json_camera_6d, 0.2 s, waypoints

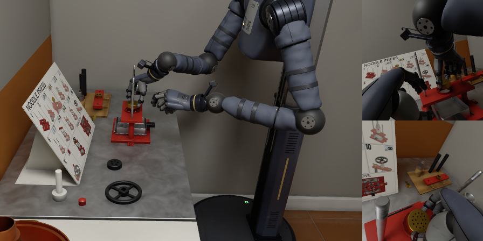R -186 -74 1544, -26 93 25, -69 -37 62, 28, tips 15 17 124, 15 74 125, 6 45 63, -10 43 56, -22 42 51. L -71 -50 1461, -59 40 70, 77 54 34, 42, tips 15 -19 125, 23 -75 126, 6 -76 125, -10 -41 66, -21 -39 60. Base. Camera 738, 9 -90 -42
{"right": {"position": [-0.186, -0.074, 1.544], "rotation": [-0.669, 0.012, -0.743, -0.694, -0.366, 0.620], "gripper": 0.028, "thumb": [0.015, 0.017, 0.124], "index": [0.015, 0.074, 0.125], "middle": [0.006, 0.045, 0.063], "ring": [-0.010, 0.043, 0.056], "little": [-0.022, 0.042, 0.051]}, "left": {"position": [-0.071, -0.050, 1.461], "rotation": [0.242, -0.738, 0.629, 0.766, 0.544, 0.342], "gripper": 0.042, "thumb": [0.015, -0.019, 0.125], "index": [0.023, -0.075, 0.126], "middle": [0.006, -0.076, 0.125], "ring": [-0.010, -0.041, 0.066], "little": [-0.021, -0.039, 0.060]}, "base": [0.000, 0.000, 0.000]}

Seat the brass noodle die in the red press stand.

{"right": {"position": [-0.188, -0.072, 1.545], "rotation": [-0.669, 0.008, -0.744, -0.694, -0.366, 0.620], "gripper": 0.012, "thumb": [0.017, 0.041, 0.119], "index": [0.018, 0.050, 0.119], "middle": [0.006, 0.045, 0.063], "ring": [-0.010, 0.043, 0.056], "little": [-0.022, 0.042, 0.051]}, "left": {"position": [-0.071, -0.050, 1.462], "rotation": [0.243, -0.738, 0.630, 0.766, 0.544, 0.342], "gripper": 0.042, "thumb": [0.015, -0.019, 0.125], "index": [0.024, -0.075, 0.126], "middle": [0.007, -0.076, 0.125], "ring": [-0.010, -0.041, 0.066], "little": [-0.021, -0.039, 0.060]}, "base": [0.000, 0.000, 0.000]}
